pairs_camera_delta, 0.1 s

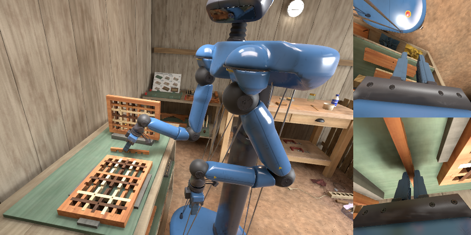R -306 186 1057, -55 75 36, -9 38 -92, 13. L 75 409 778, -6 92 39, 11 39 -91, 24. Base. Camera 1472, 6 -92 -38

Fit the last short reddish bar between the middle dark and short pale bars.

R: position x=+2 y=-24 z=-14 grip=-13 | L: position x=+0 y=+0 z=+0 | base forward=+0 left=+0 turn_left=+0.0
